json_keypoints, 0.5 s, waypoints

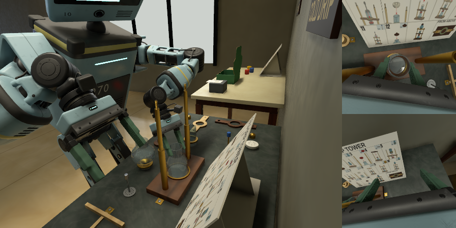R 501 -335 302, 65 1 -76, 1 -100 0, 110. L 457 -47 127, 47 -17 -86, -34 -94 0, 51. Base. Camera 760 -548 519, -49 78 -39, 86 50 -7
{"right": {"points": [423.0, -335.7, 393.0, 500.5, -270.0, 301.8, 501.5, -400.0, 301.7]}, "left": {"points": [400.0, -25.9, 230.6, 444.7, -80.2, 127.1, 469.1, -13.6, 127.1]}, "base": [0.0, 0.0, 0.000]}

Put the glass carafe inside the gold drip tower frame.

{"right": {"points": [423.1, -335.8, 393.2, 500.5, -270.1, 302.0, 501.5, -400.1, 301.9]}, "left": {"points": [399.9, -26.1, 230.5, 441.4, -89.6, 127.0, 472.6, -4.2, 127.1]}}
